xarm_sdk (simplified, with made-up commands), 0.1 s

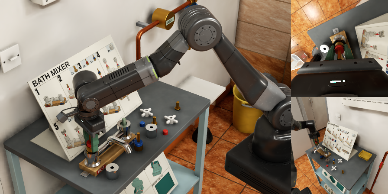R 432 496 98, 0 0 -100, 99 -12 0, 30. Base. Camera -501 1161 1046, 59 -58 -56, -70 -72 0
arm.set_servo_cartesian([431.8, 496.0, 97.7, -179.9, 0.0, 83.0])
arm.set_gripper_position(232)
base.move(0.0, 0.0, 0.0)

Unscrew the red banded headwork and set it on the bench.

arm.set_servo_cartesian([431.1, 496.6, 97.6, -179.9, 0.0, 90.0])
arm.set_gripper_position(0)
base.move(-0.1, 0.0, 0.0)
